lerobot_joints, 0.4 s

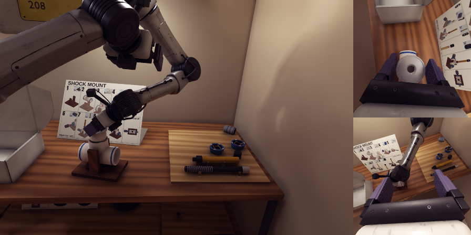R joints 48 21 -64 122 -88 67 -37, 296 78 458, -44 72 -53, 85 52 0, 94. L joints 24 38 -93 121 72 -66 100, 60 64 193, -70 -33 -63, -42 91 0, 66. Torso joints 734. Base. Camera 719 -272 539, -59 71 -39, 75 65 6
{"right_j1.pos": 47.6, "right_j2.pos": 21.4, "right_j3.pos": -64.1, "right_j4.pos": 121.6, "right_j5.pos": -87.8, "right_j6.pos": 67.2, "right_j7.pos": -37.0, "right_grip.pos": 100, "left_j1.pos": 24.2, "left_j2.pos": 37.9, "left_j3.pos": -93.2, "left_j4.pos": 120.9, "left_j5.pos": 72.4, "left_j6.pos": -66.2, "left_j7.pos": 100.3, "left_grip.pos": 70, "t1.pos": 734.2, "forward.pos": 0.0, "left.pos": 0.0, "turn_left.pos": 0.0}

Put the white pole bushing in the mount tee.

{"right_j1.pos": 47.6, "right_j2.pos": 21.3, "right_j3.pos": -64.1, "right_j4.pos": 121.6, "right_j5.pos": -87.8, "right_j6.pos": 67.2, "right_j7.pos": -37.0, "right_grip.pos": 100, "left_j1.pos": 23.7, "left_j2.pos": 37.7, "left_j3.pos": -93.2, "left_j4.pos": 119.3, "left_j5.pos": 72.5, "left_j6.pos": -65.5, "left_j7.pos": 99.1, "left_grip.pos": 60, "t1.pos": 734.2, "forward.pos": 0.0, "left.pos": 0.0, "turn_left.pos": 0.0}
